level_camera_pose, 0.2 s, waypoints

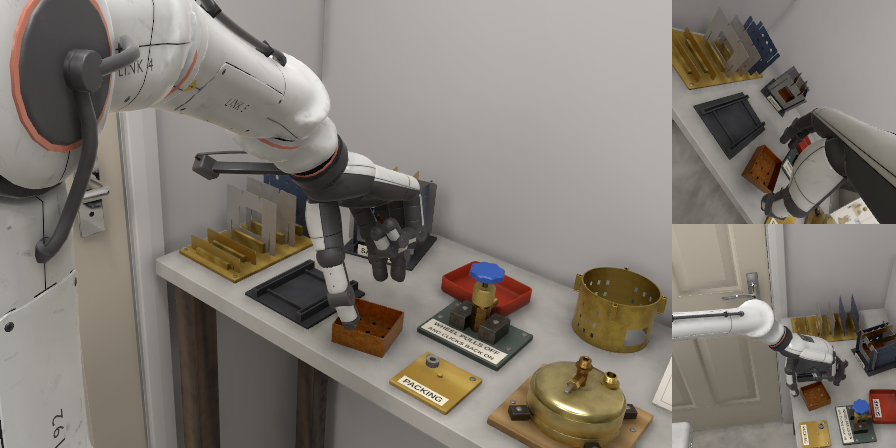R 63 460 754, 27 95 -14, 44 1 90, 97, tips 21 7 177, 33 126 178, 9 126 178, -14 57 94, -31 56 85. Base. Camera 523, 2 45 90, 100 -5 0
R516615438527595486544501590097t500500500i500500500m500500500r500500500l500500500 B500500500

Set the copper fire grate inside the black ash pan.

R516618438528595486544500590090t500504500i500496500m500496500r500501500
